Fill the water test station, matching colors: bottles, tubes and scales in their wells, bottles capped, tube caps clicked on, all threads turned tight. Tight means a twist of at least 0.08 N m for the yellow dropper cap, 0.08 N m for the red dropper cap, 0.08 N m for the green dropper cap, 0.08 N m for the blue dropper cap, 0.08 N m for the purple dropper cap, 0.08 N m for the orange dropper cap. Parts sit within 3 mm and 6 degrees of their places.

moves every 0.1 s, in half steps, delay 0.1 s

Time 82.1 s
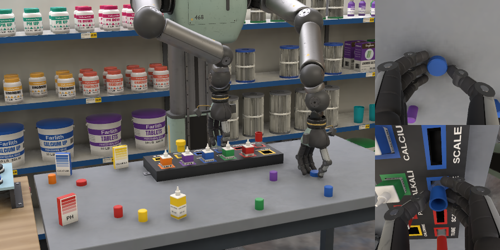C515 R524634709500600500466500594021t500481645i523514646m500520647r477514646e469527676 L598647663500600500555500416032t500525645i523478646m500476646r477478646e604534721

Lt500480492i500509497m500511497r500509497
Lt500469485i500515495m500517495r500515495
Lt500475488i500512496m500516495r500512495
Lt500479491m500516496r500507498
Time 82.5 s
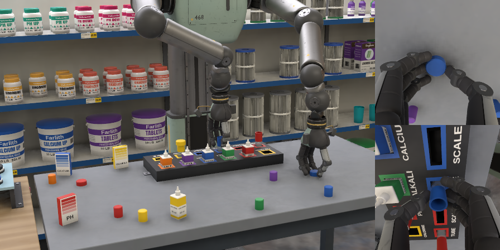C515 R524635709500600500466500594021t500481645i523514646m500520647r477514646e469527676 L598647663500600500555500416027t500519643i523483645m500474646r477488643e604534721

Rt500503499m500494498 Lt500485495i500507499m500514497r500499501
Rt500501500m500498500 Lt500488496i500505499m500513498r500496502
R501506498t500499500m500501500 L501510498t500490497m500512498r500495502
Ri500501500r500501500 L501500498t500491497i500503499m500510498r500495501
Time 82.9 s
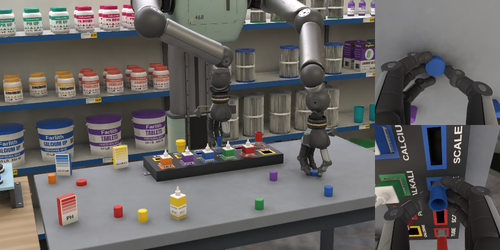C515 R524635709500600500466500594022t500481645i523514646m500520647r477514646e469527676 L598647663500600500555500416027t500519643i523483645m500474646r477490643e604534721

Rt500499500i500502500m500501500r500502500 L501482498t500493498i500502500m500509499r500496502e540458505
Rt500499500m500501500 L501452496t500495499i500501500r500496502e552438507
Rt500497500i500504500m500503500r500504500 L501426498t500496499m500510498r500497501
Rt500493500i500509501m500506500r500509501 L493402502t500497499i500501499m500508498
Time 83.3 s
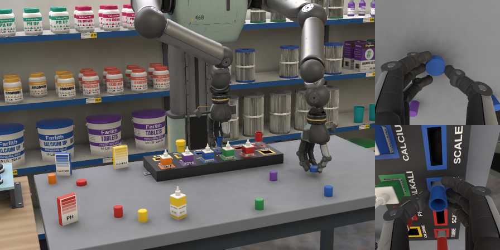C515 R524635709500600500466500594025t500479645i523515646m500522647r477515646e469527676 L598641663500600500554500416029t500520644i523482646m500474647r477485645e608528721

R501500498i500509501r500509501 L477394511t500498499i500500499m500506498r500498500
R501490498i500508501m500503500r500508501 L443418531t500499500i500499500m500506499r500497501
R499478497t500501500i500501500m500497499r500501500 L410456552t500498499m500508498
R495458496t500502500 L394482563t500494498i500501500m500509498r500501500
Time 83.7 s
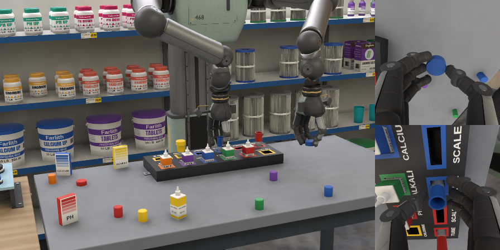C515 R524634710500600500466500594036t500474645i523524647m500527648r477523646e469526676 L592620667500600499555499416029t500522644i523482645m500475647r477483645e618514724

R485440495r500499500 L389498566t500494498m500508498r500501499e497492497
R453438490i500499500 L386506567t500495499i500501500m500507498e482500490
R417450484499498502500 L388504567t500498500i500499501m500506499r500498501e475500487
R393472480500496500500 L387504565r500498501
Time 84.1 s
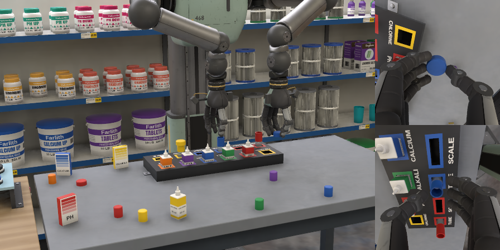C515 R517620708500600500466500594030t500475645i523523646m500523647r477523646e457516674 L565617684500600499555499416029t500522644i523482646m500475647r477483645e614513722

R380494480500494500500 L386506567
R380502480500494500500e363484536 L389504566m500505499
R380504480501494503500e360484549 L396506564t500498499r500499500
R380504480e356486569 L411508556i500499500m500504499
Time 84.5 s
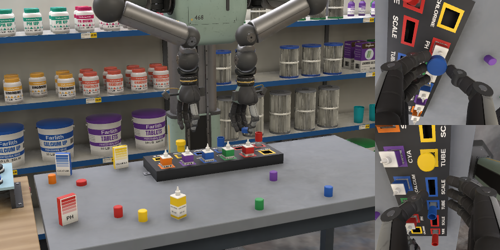C515 R494617705501600500463501593030t500475645i523523646m500523647r477523646e434513678 L543617698501600499555499416030t500523645i523481647m500476647r477481646e605516718

R382504481499496502500 L428512545
R384504481499494502500e356506613 L454520531
R384504481499494502500e365508629 L476522515
R380504480499496502500 L492516504501500503500t500496499i500501499m500505498
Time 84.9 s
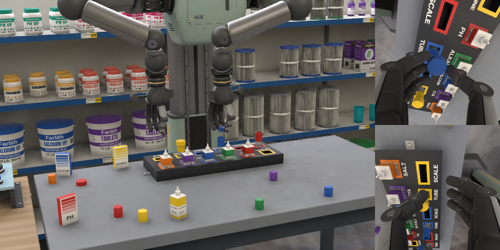C515 R467617702501600500459500591030t500475645i523523647m500523647r477523646e403512697 L526619708501600500555499416030t500523645i523480647m500476647r477481646e593519715

R389504483499496502500 Lr500501500
R408508485499496502500 Lt500495499
R426516487 Li500501500m500505499
R453522490 Lt500495499m500506499
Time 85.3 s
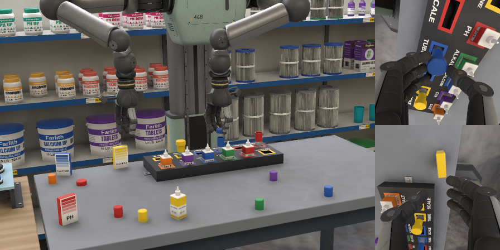C515 R443618698501600500457501590030t500475645i523523647m500523647r477523646e385512721 L525621709500600500555500416030t500523645i523481646m500476646r477481646e592521715

R479522493
R495514496 Lr500501500
Lt500497499
R504504499
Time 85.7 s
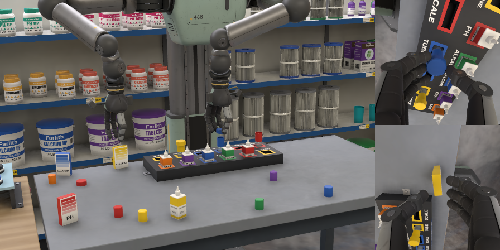C515 R435622697500600500456500590030t500475645i523523647m500523647r477523646e383512726 L525621709500600500555500416029t500522645i523481646m500475647r477482646e592521715

Lt500498500r500499500
R503502499 Li500499500m500506499
Lm500505499
Lt500497499
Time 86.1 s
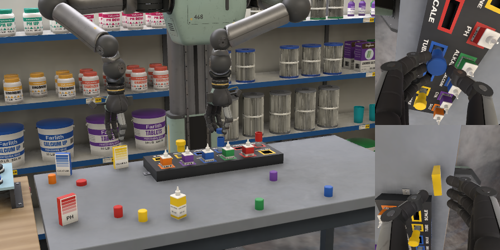C515 R436622697500600500456500590030t500475645i523523647m500523647r477523646e383512726 L525621709500600500555500416030t500523645i523481646m500476647r477482646e592521715

R503500497502498501500 L503502499
hold
R503502497500500500500
hold
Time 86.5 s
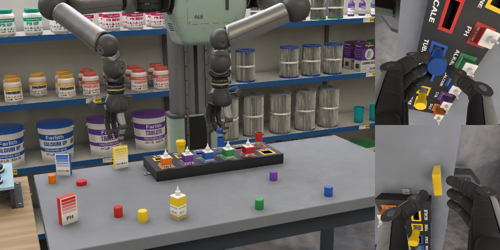C515 R436621697500600500456500590030t500475645i523523647m500523647r477523646e383512726 L525621709500600500555500416030t500523645i523481646m500476647r477481646e592521715

hold
R504510499 L501508496
R506522500 L501514496
R504536499 L501518496
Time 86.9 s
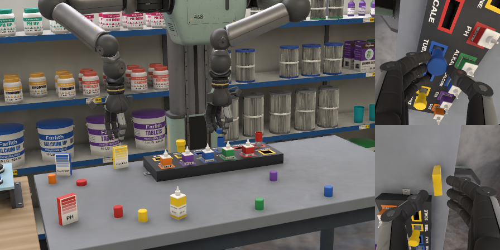C515 R436622697500600500456500590030t500475645i523523647m500523647r477523646e383512725 L525621709500600500555500416030t500523645i523481646m500476647r477481646e592521715

R505546498 L500518494
R505552498 L500516494
R503550497t500502500i500498500m500498500r500499500 L503514497
R503538497t500505500i500495500m500495500r500495500 L503512499
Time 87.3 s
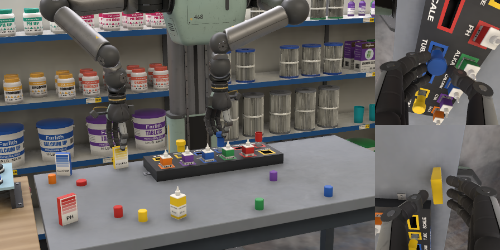C515 R436631697500600500456500590030t500475645i523523647m500523647r477523646e386514720 L524624708500600500555500416030t500523645i523481646m500476647r477481646e591523715

R503526499t500505500 L503512499
Rt500505500i500495500m500495500r500495500 L503512499
R503504499t500505500i500495500m500495500r500495500 L503512499
Rt500505500i500495500m500495500r500495500
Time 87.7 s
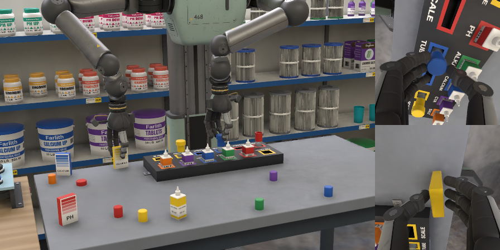C515 R436637697500600500456500590020t500480645i523518647m500518647r477518646e387516717 L524627708500600500555500416030t500523645i523481646m500476647r477481646e591524715

Rt500505500i500495500m500495500r500495500
Rt500501500i500495500m500495500r500495500
Rt500509496i500496498m500496498r500496498
Rt500526486i500488494m500488494r500488494
